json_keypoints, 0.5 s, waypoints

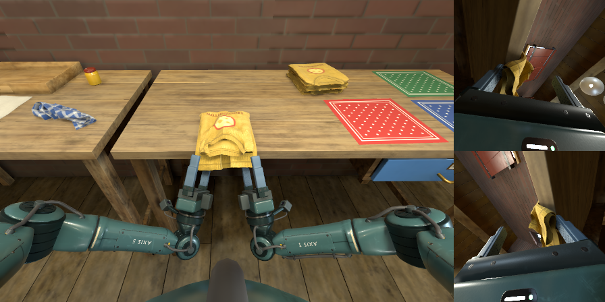R 490 -59 821, 73 18 66, 64 15 -75, 100. L 492 66 820, 74 -19 64, -62 17 76, 101. Base. Head 0 42. Camera 113 0 1202, 74 0 -67, 0 -100 0
{"right": {"points": [401.8, -80.2, 742.0, 451.4, -68.1, 866.1, 528.0, -49.5, 775.8]}, "left": {"points": [403.6, 89.3, 742.3, 454.9, 76.6, 865.8, 529.8, 55.7, 773.6]}, "base": [0.0, 0.0, 0.000], "head": [0.001, 0.733]}

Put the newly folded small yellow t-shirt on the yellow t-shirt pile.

{"right": {"points": [398.4, -80.5, 762.3, 450.2, -67.8, 885.5, 525.4, -49.7, 793.2]}, "left": {"points": [401.2, 88.7, 764.6, 453.9, 75.8, 887.4, 527.7, 55.2, 794.6]}, "head": [0.001, 0.736]}
